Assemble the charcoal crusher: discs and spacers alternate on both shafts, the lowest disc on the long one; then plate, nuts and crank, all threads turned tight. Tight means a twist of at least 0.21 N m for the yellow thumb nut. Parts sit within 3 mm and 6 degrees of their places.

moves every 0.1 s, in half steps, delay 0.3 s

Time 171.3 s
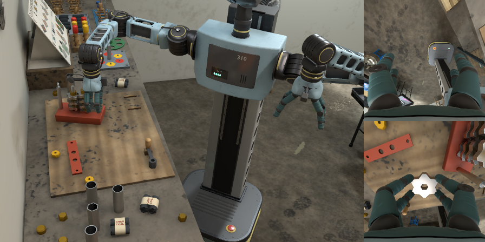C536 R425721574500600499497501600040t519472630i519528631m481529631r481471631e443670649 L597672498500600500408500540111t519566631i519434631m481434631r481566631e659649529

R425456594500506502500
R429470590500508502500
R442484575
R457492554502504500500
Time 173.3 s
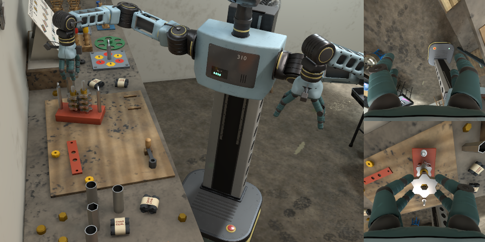C536 R399707604500600500505500600040t519472630i519528631m481529631r481471631e450665660 L597672498500600500408500540111t519566631i519434631m481434631r481566631e659648529

R504546500
R504538502
R504532502
R502532502
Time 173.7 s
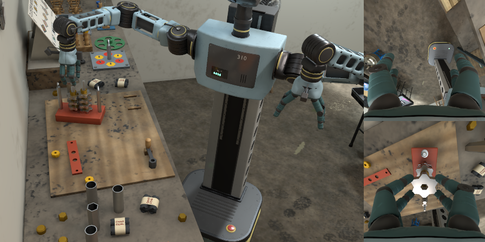C536 R399714604500600500505500600040t519472630i519528631m481529631r481471631e450665661 L597672498500600500408500540111t519566631i519434631m481434631r481566631e659648529

R502532502
R502526502
R502516502t499510498i501483496m501482496r501518496
R502506502t500504499i500494499m500494499r500506499
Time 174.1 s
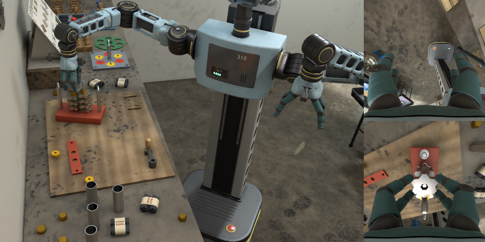C536 R399720604500600500505500600040t519472630i519528631m481529631r481471631e450665661 L597672498500600500408500540111t519566631i519434631m481434631r481566631e659648529

Rt500499500i500501500m500501500r500499500
R502498500t500497500i500503500m500503500r500497500
Rt500495500i500505500m500505500r500495500
Rt500494500i500505500m500505500r500495500
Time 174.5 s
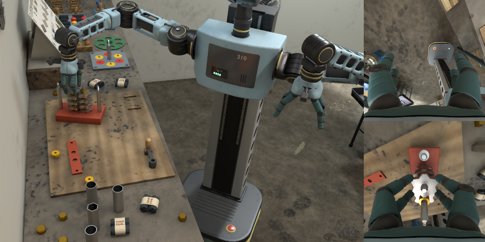C536 R399724604500600500505500600041t519472630i519529631m481530631r481470631e450665661 L597672498500600500408500540111t519566631i519434631m481434631r481566631e659648529

Rm500503500
Rr500499500
hold
hold
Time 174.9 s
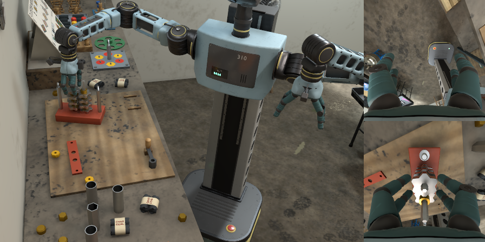C536 R399724604500600500505500600052t519466631i519534631m481535631r481466631e450665661 L597672498500600500408500540111t519566631i519434631m481434631r481566631e659648529

Rt500499501i500502501m500502501r500499501
Rt500491502i500509502m500509502r500491502
Rt500482502i500520502m500520502r500480502
Rt500475500i500525500m500526500r500474500
Rt499478498i500523498m500523498r500477498
Ri500515498
hold
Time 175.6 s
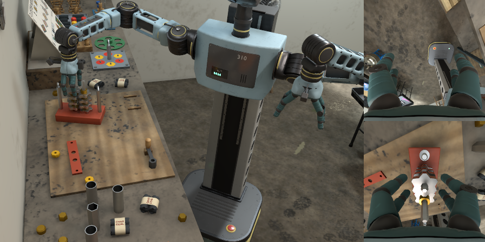C536 R399724604500600500505500600070t519456633i519543633m481543633r481457633e450665661 L597672498500600500408500540111t519566631i519434631m481434631r481566631e659648529

Rt500498500
hold
R504478498500502500500t500513500i500488500m500488500r500512500
R504438494500504500500t500512500i500488500r500512500
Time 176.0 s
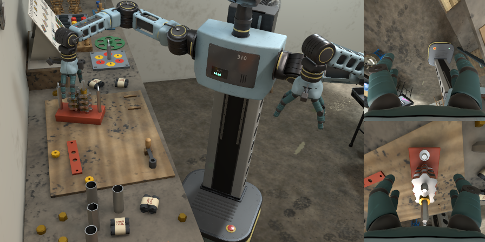C536 R399724604500600500505500600112t518435631i519565631m481565631r481436631e450665661 L597672498500600500408500540111t519566631i519434631m481434631r481566631e659648529

R507414478500512500500t500511500i500489500m500489500r500511500
R510418455500522500500t500511499i500490499m500490499r500510499
R514444433500534500500t500512497i500489500m500489499r500511499
R518470415500542500500t500512493i500489496m500489495r500511495
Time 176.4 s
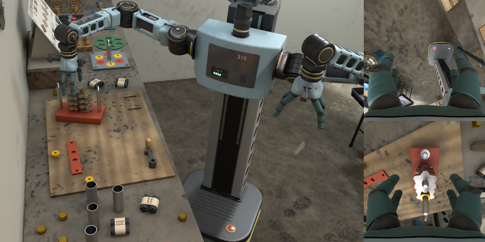C536 R399718603500600500507500600095t518445631i519556632m481556632r481445632e450665661 L597672498500600500408500540111t519566631i519434631m481434631r481566631e659648529

R519500405500546500500t500517484i500489489m500488488r500512488
R521526401500548500500t500515484i500485484m500483483r500516483
R521548401500548500500t501510488i500485484m500486485r500514485
R521566401500550500500i500494493m500495494r500505494
